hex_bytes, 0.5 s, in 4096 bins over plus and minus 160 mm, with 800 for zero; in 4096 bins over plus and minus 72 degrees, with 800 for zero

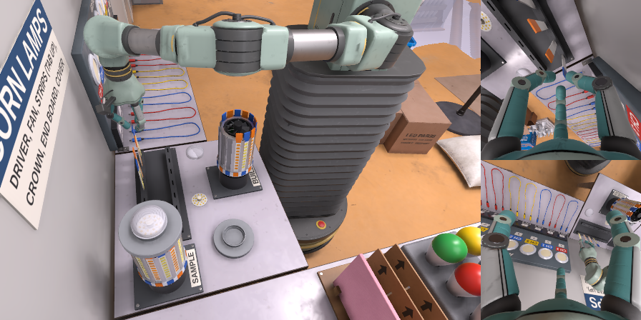R -146 211 835, 0 100 0, 9 0 -100, 142, tips 0 -82 147, 71 41 147, -71 41 147. L -253 527 582, 1 100 0, -96 1 -27, 20, tips 0 18 147, 15 -9 146, -15 -9 146. Base. Camera 1449, 5 75 66, 100 -7 0

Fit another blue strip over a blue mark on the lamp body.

8067FF7FB800800800000800800800800800800800800800806806857800800800DC4800800800800800800800800800800800800
